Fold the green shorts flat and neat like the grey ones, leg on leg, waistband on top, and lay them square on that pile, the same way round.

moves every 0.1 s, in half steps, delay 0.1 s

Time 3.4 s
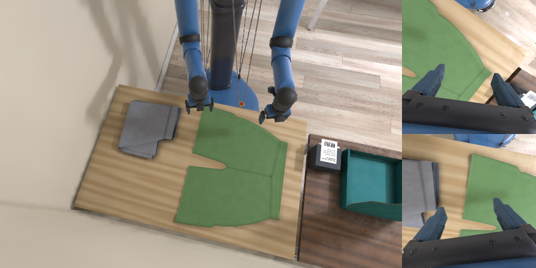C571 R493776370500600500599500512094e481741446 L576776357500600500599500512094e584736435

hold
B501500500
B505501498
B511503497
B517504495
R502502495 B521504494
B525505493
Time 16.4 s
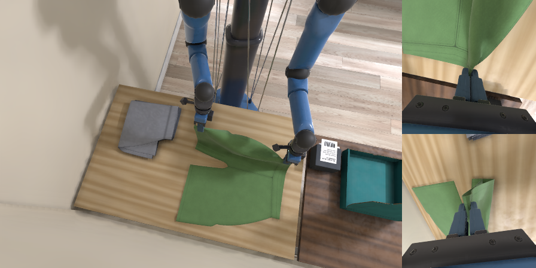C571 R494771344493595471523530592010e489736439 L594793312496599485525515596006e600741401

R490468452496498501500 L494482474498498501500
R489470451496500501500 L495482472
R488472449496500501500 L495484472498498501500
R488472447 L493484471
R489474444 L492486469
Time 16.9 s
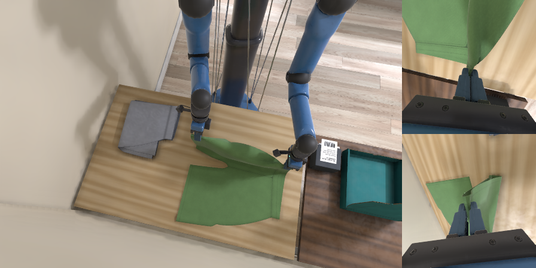C571 R491762330492594467522534592010e492740424 L592788304496599484523517596006e599740394

R490480446498498501500 L495488470498498501500
R493488466 L497494482
hold
hold
hold
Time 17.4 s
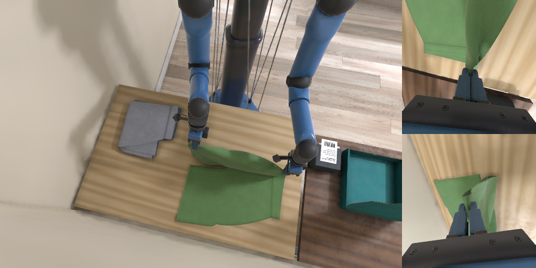C571 R489759321492594467521534592010e493741411 L591786299496598483522517596006e599739388

hold
hold
hold
hold
L500498500
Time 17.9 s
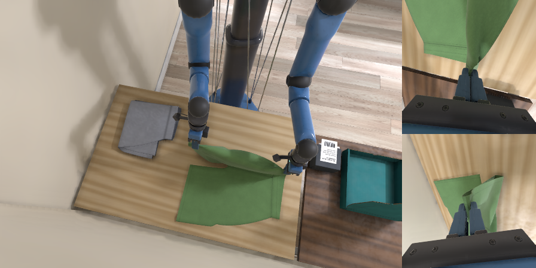C571 R489759321492594466521534592010e493741411 L591786299496598483522518596006e599739388

hold
hold
hold
hold
hold
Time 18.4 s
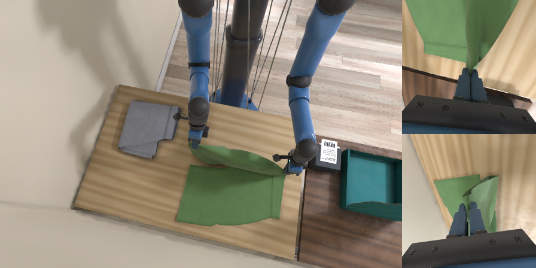C571 R489759321492594466521534591010e493741411 L591786299496598483522518596006e599739388

hold
hold
hold
hold
hold
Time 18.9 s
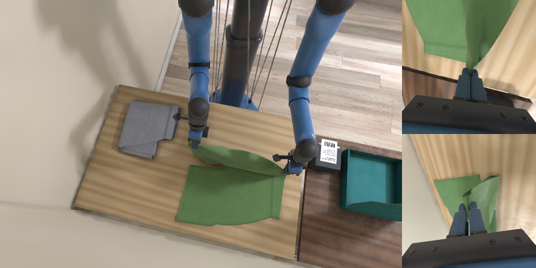C571 R489759321492594466521534592010e493741411 L591786299496598483522518596006e599739388

hold
R494510479 L497504488
R489518455 L495510476502498499500
R488522447503500501500 L495512470
R488526449 L495514470
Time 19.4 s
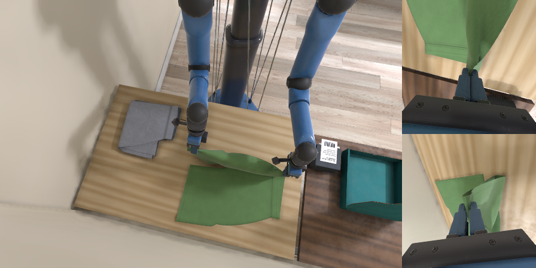C571 R488762315492594467521534592010e493741407 L590788296496599484521517596006e599738386

R491526454502498499500 L493514472500498500500
R492524458502498499500 L495512476
R491524461502500499500 L496512480500498500500
R492526462504500499500 L496514480502498499500
R491526461504498499500 L496514478
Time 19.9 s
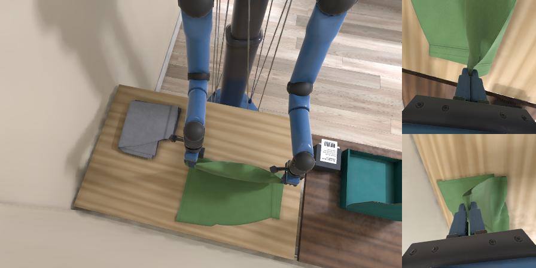C571 R485769302493595470520531593010e492741396 L589792289496599485520516597006e598736378

R491528461504498500500 L496514478502498499500
R492528464504500500500 L496514480
R493526466504500500500 L495512481502498499500
R493524466504498499500 L495512483503498501500
R492524469506498498500 L497512482503498501500
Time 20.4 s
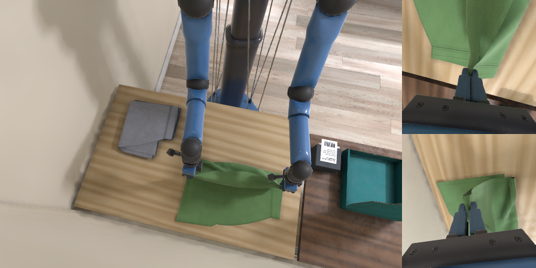C571 R483777292494596474519526595010e491739386 L587796283497599487518513597006e597733371

R492526469506500500500 L497514482504500499500
R494526468506500500500 L495514483504500499500
R494526468507498497500 L495514483504498499500
R492526469507498497500 L497514482
R493528471506500500500 L497514482502498499500
